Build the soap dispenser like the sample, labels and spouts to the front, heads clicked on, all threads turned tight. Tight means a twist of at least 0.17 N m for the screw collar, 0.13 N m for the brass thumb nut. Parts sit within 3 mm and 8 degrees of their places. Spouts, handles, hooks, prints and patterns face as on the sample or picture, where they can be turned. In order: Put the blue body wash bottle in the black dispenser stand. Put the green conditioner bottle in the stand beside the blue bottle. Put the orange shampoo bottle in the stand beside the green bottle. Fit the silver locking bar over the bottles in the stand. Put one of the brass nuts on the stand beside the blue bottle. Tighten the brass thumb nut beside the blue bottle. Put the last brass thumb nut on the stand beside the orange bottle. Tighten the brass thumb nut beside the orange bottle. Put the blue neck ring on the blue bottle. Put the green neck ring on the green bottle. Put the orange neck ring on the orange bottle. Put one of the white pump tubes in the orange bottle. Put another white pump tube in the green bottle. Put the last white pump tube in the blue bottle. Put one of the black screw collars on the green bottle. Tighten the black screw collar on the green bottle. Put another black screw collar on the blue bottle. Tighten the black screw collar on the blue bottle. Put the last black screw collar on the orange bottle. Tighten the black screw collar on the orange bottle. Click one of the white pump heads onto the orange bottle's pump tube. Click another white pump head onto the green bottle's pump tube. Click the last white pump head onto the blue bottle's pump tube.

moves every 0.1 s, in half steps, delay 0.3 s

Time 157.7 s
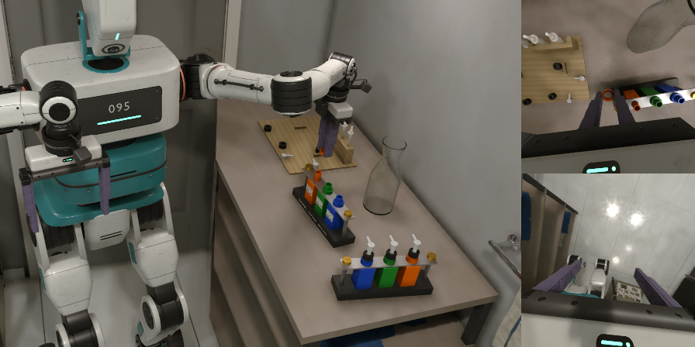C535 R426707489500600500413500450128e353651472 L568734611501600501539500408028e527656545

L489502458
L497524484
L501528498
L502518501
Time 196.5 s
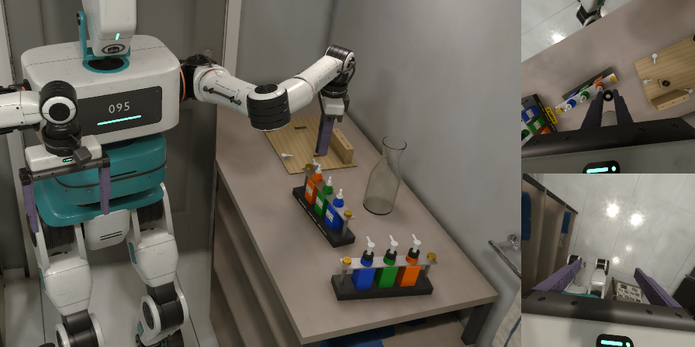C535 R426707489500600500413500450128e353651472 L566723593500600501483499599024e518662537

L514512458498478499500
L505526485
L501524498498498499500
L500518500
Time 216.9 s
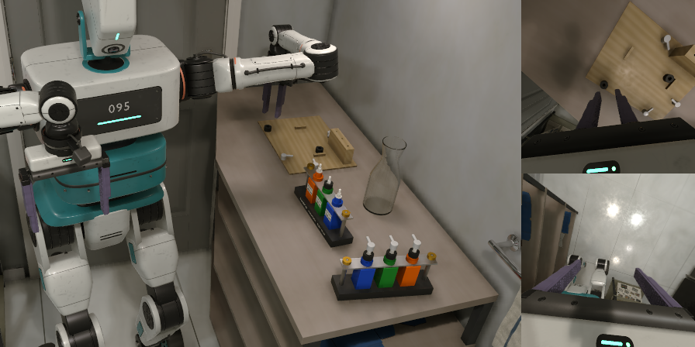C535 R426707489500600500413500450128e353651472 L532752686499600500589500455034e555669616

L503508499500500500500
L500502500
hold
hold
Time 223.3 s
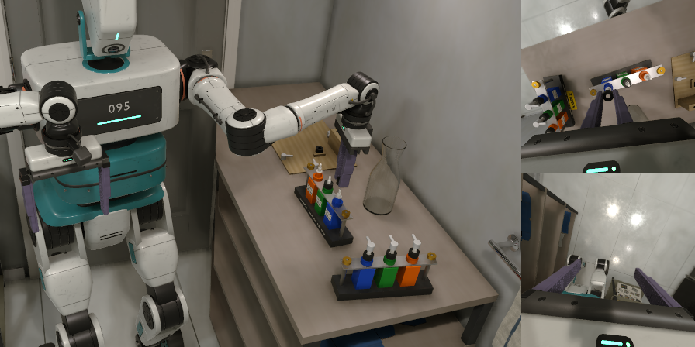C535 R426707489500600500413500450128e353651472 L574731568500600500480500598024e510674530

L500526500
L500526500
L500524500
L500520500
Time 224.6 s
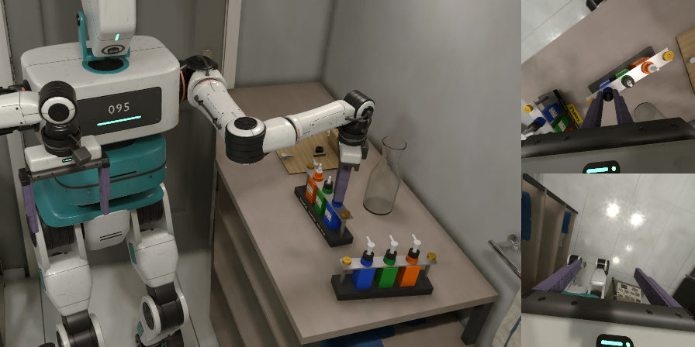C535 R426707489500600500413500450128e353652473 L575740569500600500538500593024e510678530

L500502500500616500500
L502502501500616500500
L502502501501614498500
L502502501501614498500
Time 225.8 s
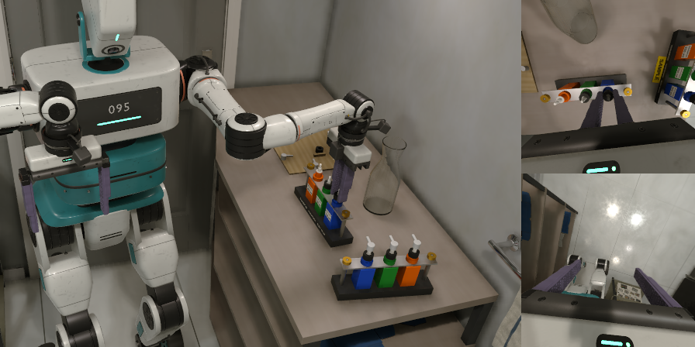C535 R426707489500600500413500450128e353652473 L575740569500600500521500402024e510675530

L500502500500614500500
L500502500500614500500
L500502500500616500500
L500502500500616500500
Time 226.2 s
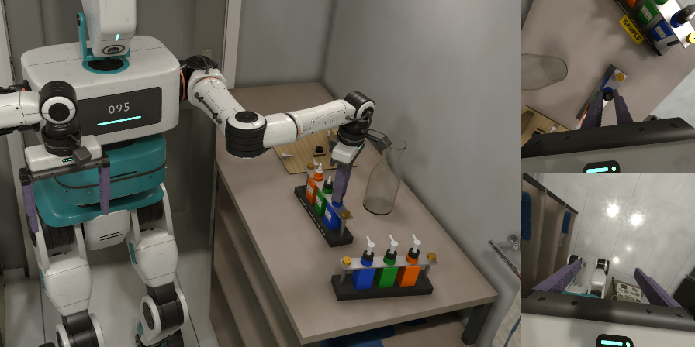C535 R426707489500600500413500450128e353652473 L575740568500600500429500429024e510674530

L500502500500614500500
L500502500500610500500
L502502501500592500500
L502502501500566500510
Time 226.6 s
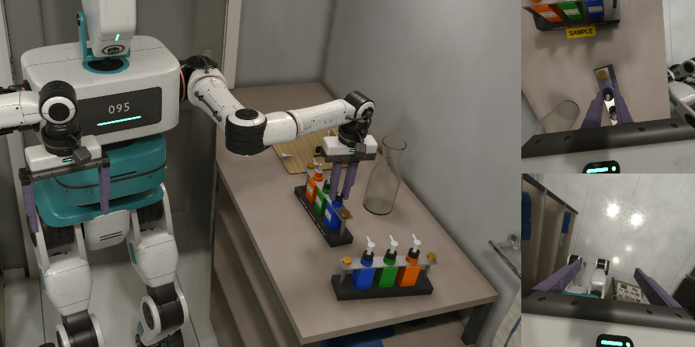C535 R426707489500600500413500450128e353652473 L575741568500600500400500499024e510672530

L500502500500534500507
L500502500500510500500
hold
hold
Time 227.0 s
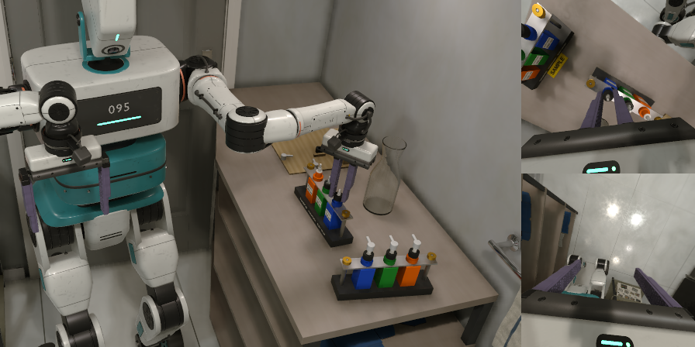C535 R426707489500600500413500450128e353652473 L575741568500600500417500556024e510671530

hold
L500500500500492500500
L500500500500452500500
L502500501500408500500
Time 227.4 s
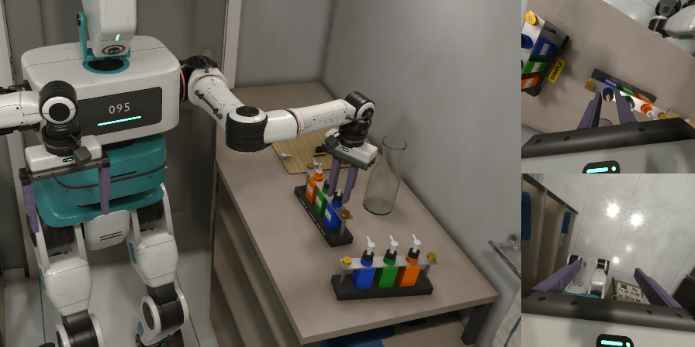C535 R426707489500600500413500450128e353652473 L575741568500600500418500558031e510671530

L500500500500388500500
L500500500500386500500
L500500500500386500500
L500500500500384500500
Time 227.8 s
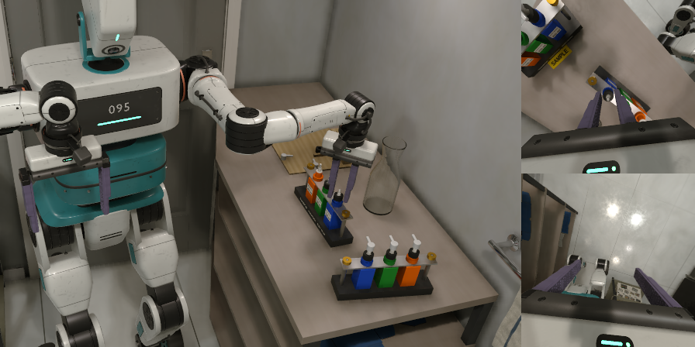C535 R426707489500600500413500450128e353652473 L575741568500600500401500514031e510673530

L500500500500384500500
L500500500500386500500
L500500500500386500500
L500500500500384500500
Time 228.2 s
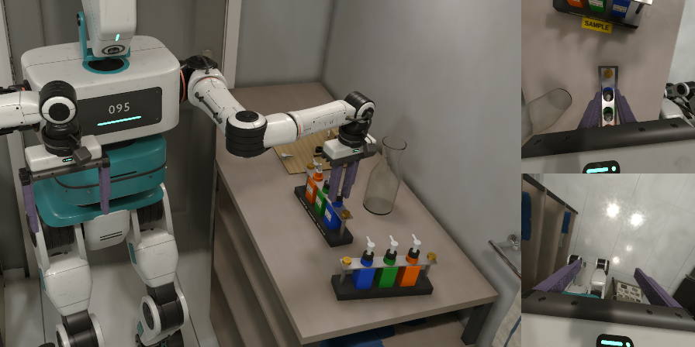C535 R426707489500600500413500450128e353652473 L575741568500600500434500425031e510675530

L500500500500384500500
L500500500500386500500
L500500500500386500500e500498500
L500500500500386500500
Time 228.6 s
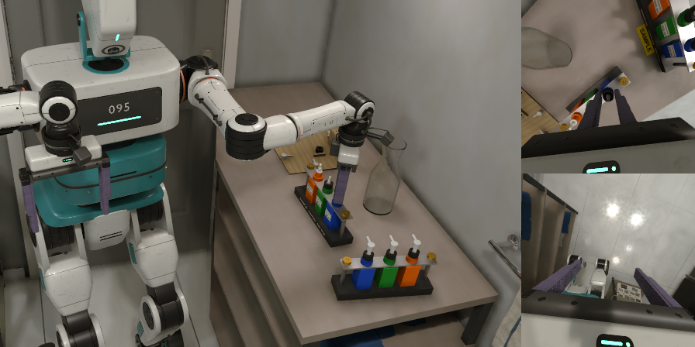C535 R426707489500600500413500450128e353652473 L575741569500600500517500401031e510676530

L500500500500386500500
L500500500500386500500
L500500500500384500500
L500500500500388500500
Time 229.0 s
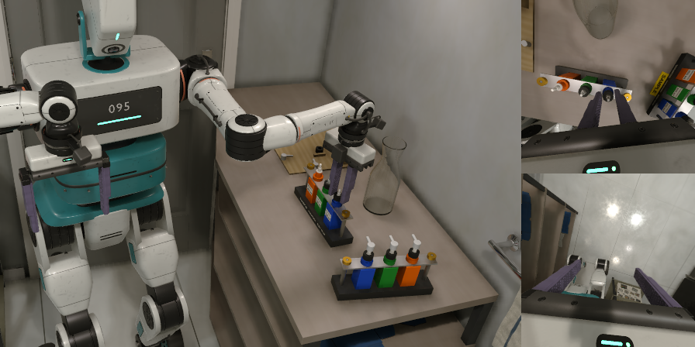C535 R426707489500600500413500450128e353651472 L575741569500600500586500450031e510677530

L500500500499410502500
L500500500499436502489
L500500500500466500500
L500500500
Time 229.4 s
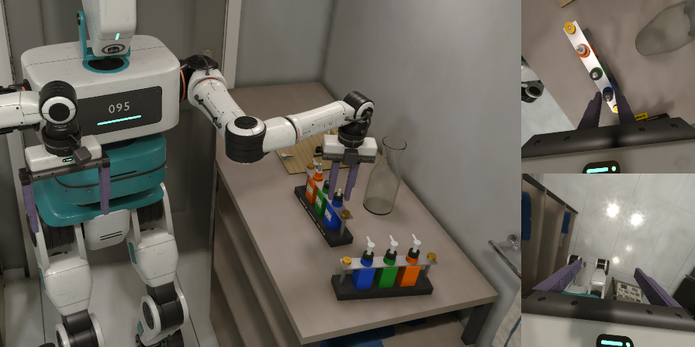C535 R426707489500600500413500450128e353651472 L575741568500600500598500521031e510678530

hold
L500500500500500500500
L500500500500500500494
hold
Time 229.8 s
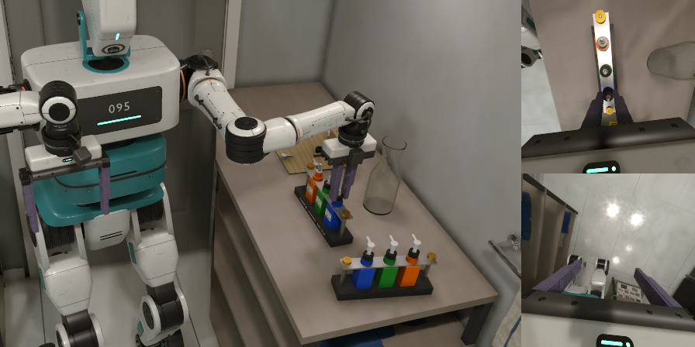C535 R426707489500600500413500450128e353651472 L575741568500600500591500542024e510678530

hold
L500500500500548500500
L500500500500598500500
L500500500500614500500
L500500500500614500500
L500502500501614498500
L500502500501616498500
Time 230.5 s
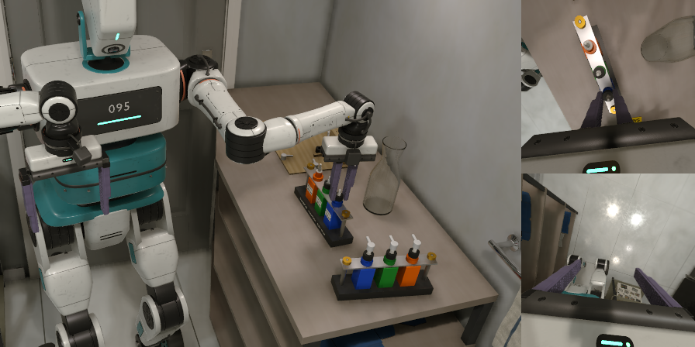C535 R426707489500600500413500450128e353651472 L575741568500600500599500484023e510677530

L502500501500616500500
L502500501500614500500e498490499
L500502500501614498500
L500502500501614498500
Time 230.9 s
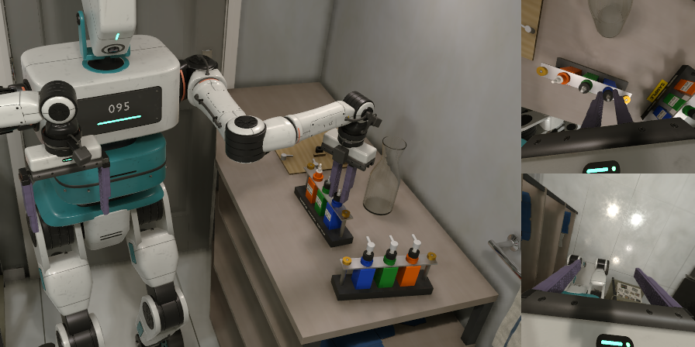C535 R426707489500600500413500450128e353651472 L575741568500600500551500414023e510677530

L502500501501616498500
L502502501500616500500
L501502503501614498500
L499502502501614498500
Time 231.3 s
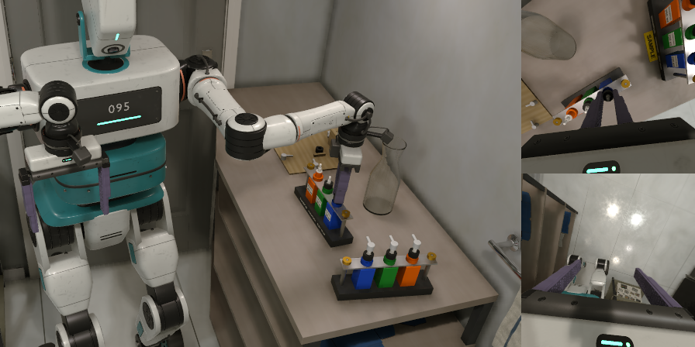C535 R426707489500600500413500450128e353652472 L575741568500600500477500403023e510675530

L500502500501614498500
L502502501500616500500
L502502501500616500500
L500502500501610498500e499486502
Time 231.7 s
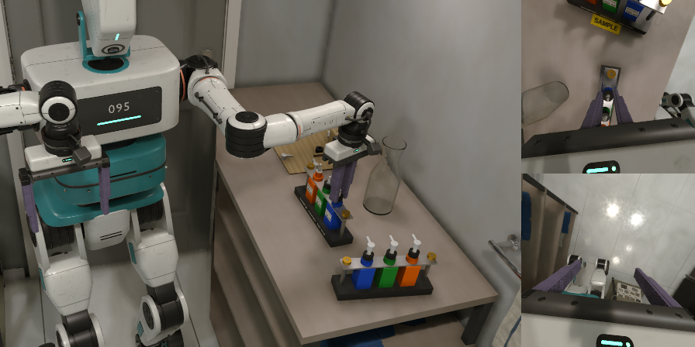C535 R426707489500600500413500450128e353652472 L575741568500600500410500456023e510674530

L500502500501590498500
L500502500500564500510
L500502500500534500507
L500502500500512500500
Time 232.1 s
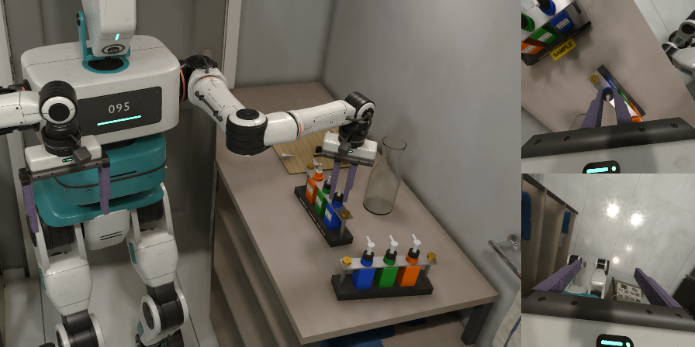C535 R426708489500600500413500450128e353652473 L575741569500600500407500538023e510672530

hold
hold
hold
L500498500500492500500
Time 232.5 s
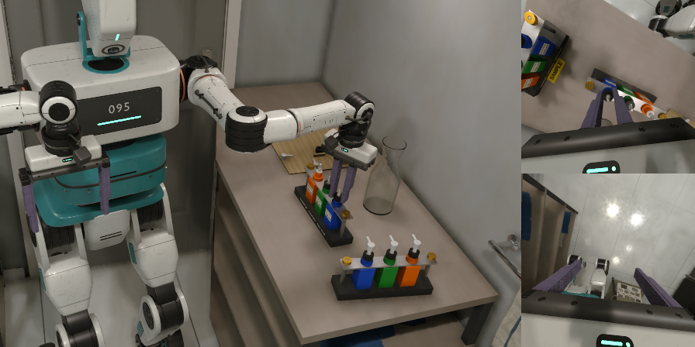C535 R426707489500600500413500450128e353652473 L575741569500600500419500558033e510672530

L500498500500454500500
L500500500500414500500
L500500500500396500500
L500500500500394500500
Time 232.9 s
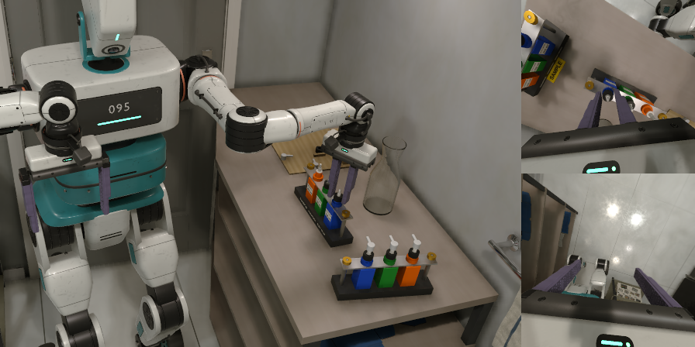C535 R426707489500600500413500450128e353652473 L575741569500600500411500545030e510672530

L500500500500394500500
L500500500500392500500
L500500500500392500500
L500500500500394500500
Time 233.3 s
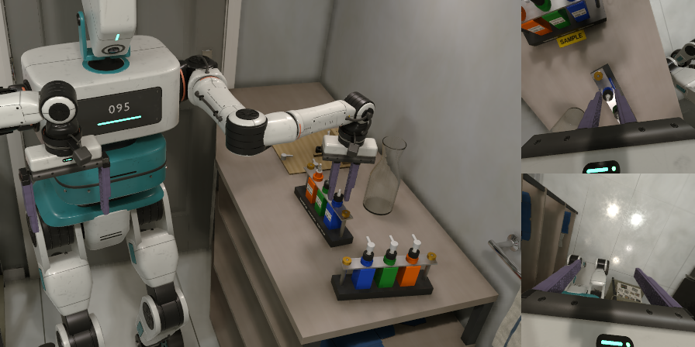C535 R426707489500600500413500450128e353652473 L575741569500600500403500477031e510674530

L500500500500394500500
L500500500500394500500
L500502500500394500500
L500500500500394500500
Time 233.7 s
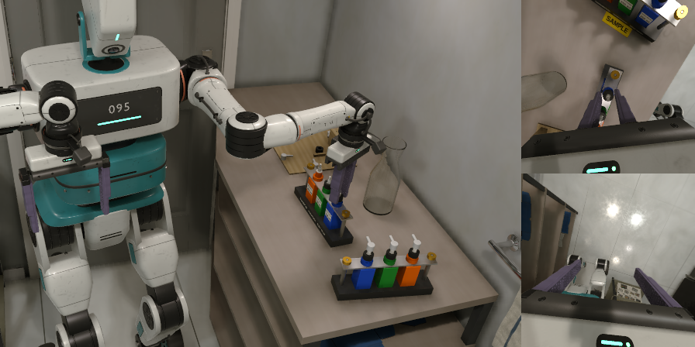C535 R426707489500600500413500450128e353652473 L575741569500600500451500413031e510675530

L500500500500392500500
L500500500500392500500
L501500498500394500500
L501500498500394500500
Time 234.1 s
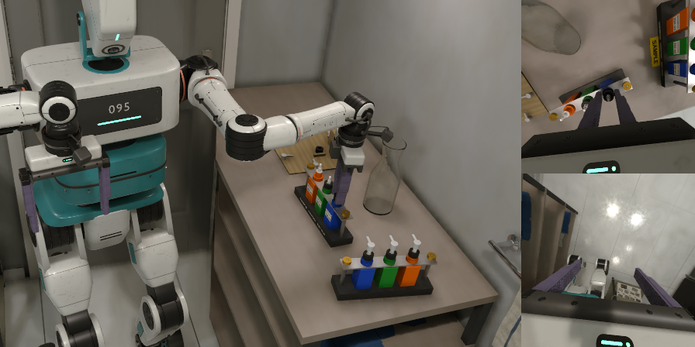C535 R426707489500600500413500450128e353652473 L575741569500600500530500405031e510677530

L500500500500394500500
L499500502500394500500
L500500500500394500500
L500500500499394502500
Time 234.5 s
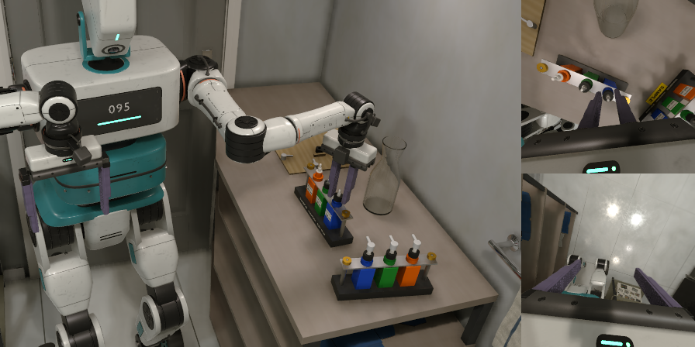C535 R426707489500600500413500450128e353652473 L575741568500600500594499467031e510678530

L500500500499394502500
L502500501500396500500
L500500500500416500500
L500500500500440500489
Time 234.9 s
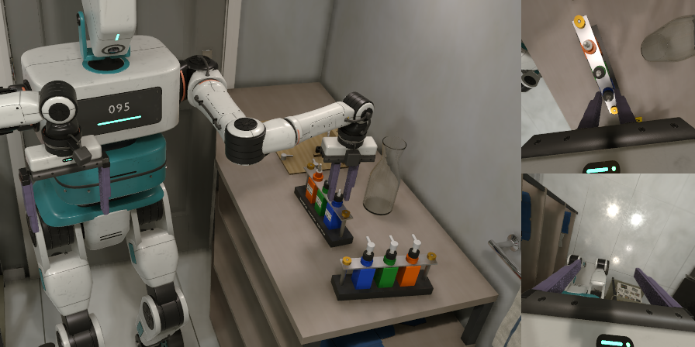C535 R426707489500600500413500450128e353652473 L575741569500600500589500546031e510679530

L500500500500468500500
hold
hold
L500500500500500500500
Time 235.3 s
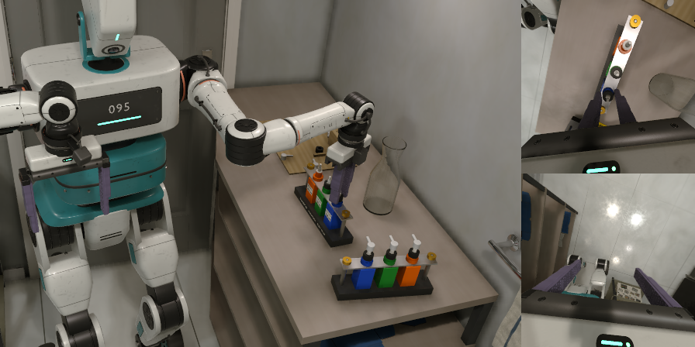C535 R426707489500600500413500450128e353652473 L575741569500600500559500581030e510679530

hold
hold
L500500500500500500494
hold
